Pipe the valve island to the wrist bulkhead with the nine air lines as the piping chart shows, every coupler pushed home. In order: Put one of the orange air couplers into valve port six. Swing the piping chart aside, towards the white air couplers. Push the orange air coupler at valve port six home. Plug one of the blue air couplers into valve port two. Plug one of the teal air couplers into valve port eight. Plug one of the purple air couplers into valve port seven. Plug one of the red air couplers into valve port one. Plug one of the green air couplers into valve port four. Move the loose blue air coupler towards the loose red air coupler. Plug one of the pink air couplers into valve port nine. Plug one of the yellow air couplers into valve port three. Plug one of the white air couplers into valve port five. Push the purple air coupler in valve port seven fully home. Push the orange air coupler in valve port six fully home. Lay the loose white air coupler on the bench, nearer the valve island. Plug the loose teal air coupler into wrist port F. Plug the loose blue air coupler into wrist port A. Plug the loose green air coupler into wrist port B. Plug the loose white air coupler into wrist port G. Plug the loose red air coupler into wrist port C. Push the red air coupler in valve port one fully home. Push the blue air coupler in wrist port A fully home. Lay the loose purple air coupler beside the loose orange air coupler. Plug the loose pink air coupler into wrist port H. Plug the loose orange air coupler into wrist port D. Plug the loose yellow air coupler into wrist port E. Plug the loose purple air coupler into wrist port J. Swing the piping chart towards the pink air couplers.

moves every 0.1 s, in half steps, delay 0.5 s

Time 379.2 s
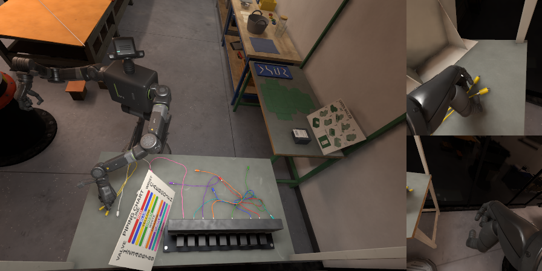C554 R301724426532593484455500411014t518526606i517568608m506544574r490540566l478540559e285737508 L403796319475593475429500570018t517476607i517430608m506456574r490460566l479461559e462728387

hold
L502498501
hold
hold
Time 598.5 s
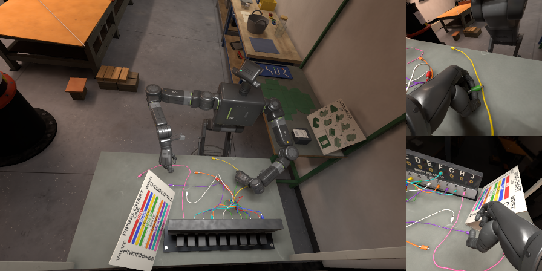C554 R497752367536593496487500401014t518527606i517568607m507543574r490540566l479540559e455712467 L616804382523593528578500438001t518466605i520443607m506456571r491460563l479461557e677741401

L501482502
Lt501496498m500499498l500499499
hold
Lm500499499r499499499l500499499
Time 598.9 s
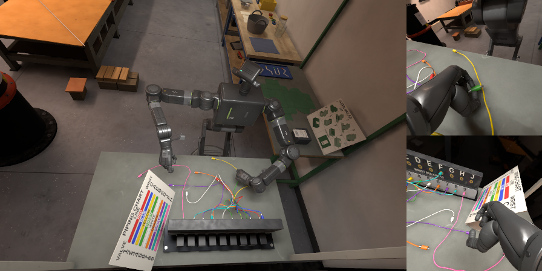C554 R497752367536593495487500401014t518527606i517568607m507543574r490540566l479540559e455712467 L616798382523593528578500438002t518466606i519442607m507456566r490460559l479460554e678740401

hold
hold
L503494500500492500500r500498499l500499499
L503486500499482498500
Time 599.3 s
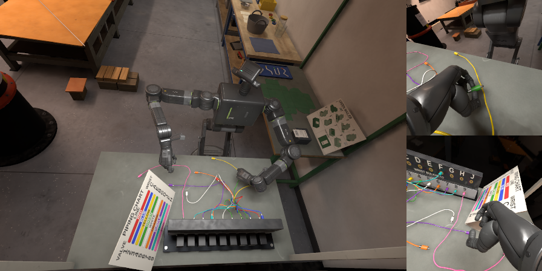C554 R497752367536593495487500401014t518527606i517568607m507543574r490540566l479540559e455712467 L616795382523593528578500438002t518466606i519442607m507456563r491459557l479460552e679738401

L503478500497470497500
L503472500497464497500
L503470500497458497500e544482516
L503470500497458497500
L503470497499458496500
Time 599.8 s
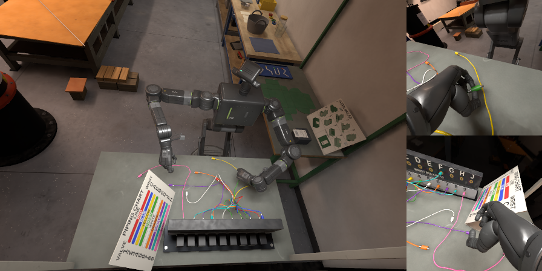C554 R497752367536593495487500401014t518527606i517568607m507543574r490540566l479540559e455712467 L616795382522593529580499440002t518466606i519442607m507455563r490457556l478458551e679738401

L502472496499458496500
L502474493499456496500
L504476492499456496500
L504478489499456496500
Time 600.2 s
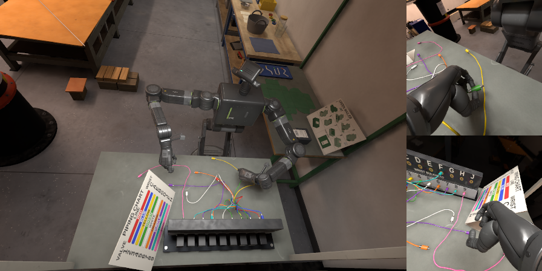C554 R497752367536593496487500401014t518527606i517568607m507543574r490540566l479540559e455712467 L616790382517593532593496462002t518466606i519442607m507455563r490457555l478458550e686736403

L503480488499458496500
L502482483499458496500e523480512
L502482483500458497500e522478511
L502482480500456497500
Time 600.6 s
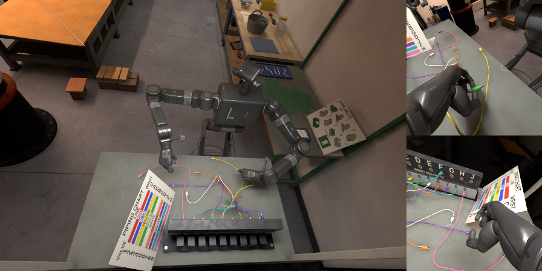C554 R497752367536593495487500401014t518527606i517568607m507543574r490540566l479540559e455712467 L616785381510593535599493490002t518466606i519442607m507455563r490457555l478458550e693733407

L502484480502456496500
L502484480502458496500
L502484480502458496500
L501484479502458496500
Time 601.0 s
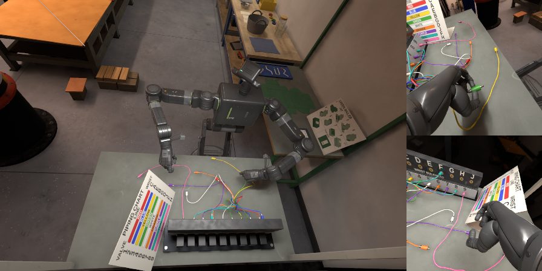C554 R497752367536593495487500401014t518527606i517568607m507543574r490540566l479540559e455712467 L616781378503593537598489519002t518466606i519442607m507455563r490457555l478458550e699730410

L502484478502456496500
L501486479502458496500
L502486478502458496500
L502488478503458497500e500480497
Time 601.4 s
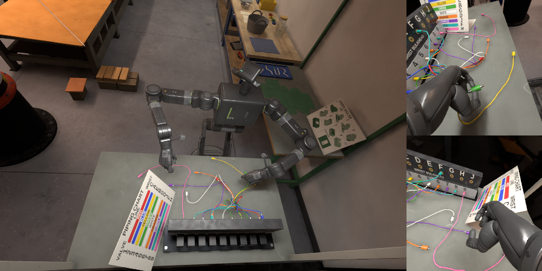C554 R497752367536593495487500401014t518527606i517568607m507543574r490540566l479540559e455712467 L616778374494593538588487546002t518466606i519442607m507455563r490457555l478458550e702727412

L501488476503456497500
L501486476503456497500
L500488477505458496500
L501488476506458498500
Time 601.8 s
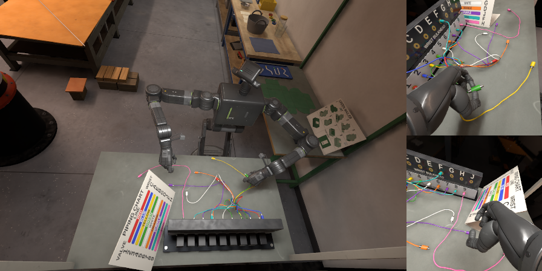C554 R497752367536593495487500401014t518527606i517568607m507543574r490540566l479540559e455712467 L615775370486592536570483569002t518466606i519442607m507455563r490457555l478458550e704724413

L501488476504456499500
L503488475504456499500
L501486476504458499500
L501486476504458499500
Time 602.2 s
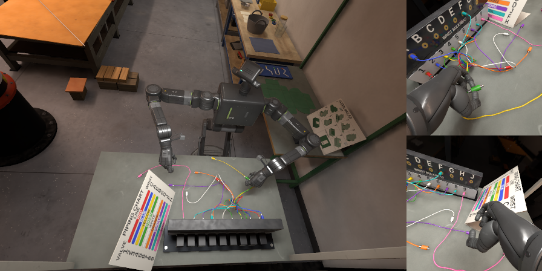C554 R497752367536593495487500401014t518527606i517568607m507543574r490540566l479540559e455712467 L615773365478592533547480586002t518466606i519442607m507455563r490457555l478458550e704720412

L500486477504458499500e482484484
L500488477504458499500
L500488477504456499500
L500488477504456499500
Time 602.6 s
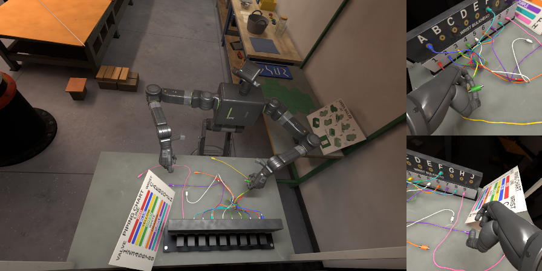C554 R497752367536593495487500401014t518527606i517568607m507543574r490540566l479540559e455712467 L614771360470591529520476595002t518466606i519442607m507455563r490457555l478458550e702719411

L501486476504458502500
L500486477504458502500
L501488476504458502500
L500488477504458502500
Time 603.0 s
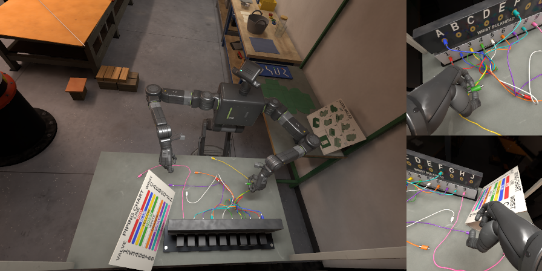C554 R497752367536593495487500401014t518527606i517568607m507543574r490540566l479540559e455712467 L614769355463590522492473596002t518466606i519442607m507455563r490457555l478458550e699716408

L500488477504456502500e472488481
L500486477504456502500
L500486477504458502500
L498488476504458502500
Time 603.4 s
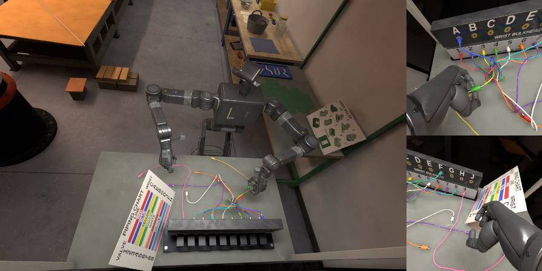C554 R497752367536593495487500401014t518527606i517568607m507543574r490540566l479540559e455712467 L613766350457589513465470589002t518466606i519442607m507455563r490457555l478458550e695716405

L497488477503458503500
L498488476503456503500
L500488477504458505500
L498488476504458505500e465492485
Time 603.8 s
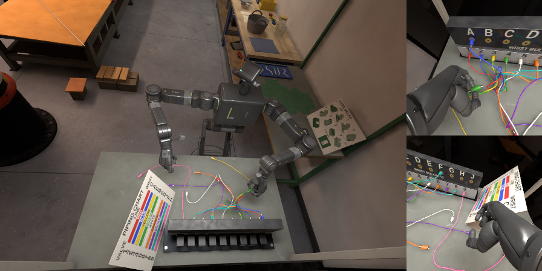C554 R497752367536593496487500401014t518527606i517568607m507543574r490540566l479540559e455712467 L613764344453588503441467573002t518466606i519442607m507455563r490457555l478458550e690714401

L498488476501458504500e466490486
L499490473501456504500
L499492473501456504500
L498492468501458504500
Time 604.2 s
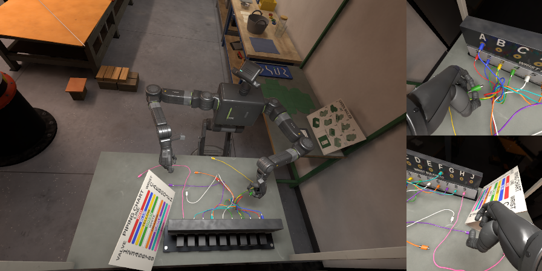C554 R497752367536593495487500401014t518527606i517568607m507543574r490540566l479540559e455712467 L612762339453588491423464553002t518466606i519442607m507455563r490457555l478458550e684713398

L499494467501458504500t501495498
L500498462499458506500t501496498
L499504457499458506500t502495497i501507497
L500514449500468503500t501493496i501508496
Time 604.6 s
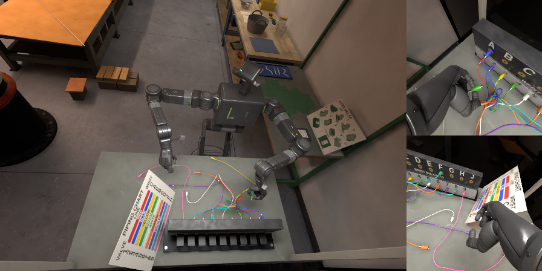C554 R497752367536593495487500401014t518527606i517568607m507543574r490540566l479540559e455711467 L611760333454586479412460528002t518466606i519442607m507455563r490457555l478458550e677712395

L502526445500480503500t501491496i501510495
L504532448t501490495i502511494
L506528459t501488494i503512493
L504516476499500498500t501487493i503513492
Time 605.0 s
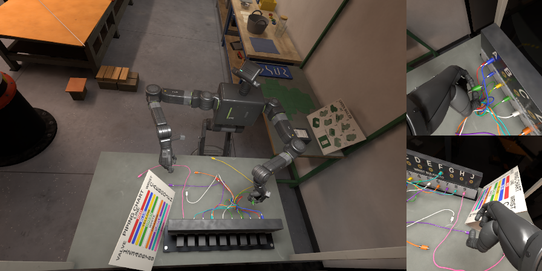C554 R497752367536593496487500401014t518527606i517568607m507543574r490540566l479540559e455711467 L611760325459585467410457502003t519466606i519442607m507455563r490457555l478458550e668712392

Li503512493
Lt499489495i502511495
Lt499491497i502509496m500500499
L503498500498500501500t499493498i501508497
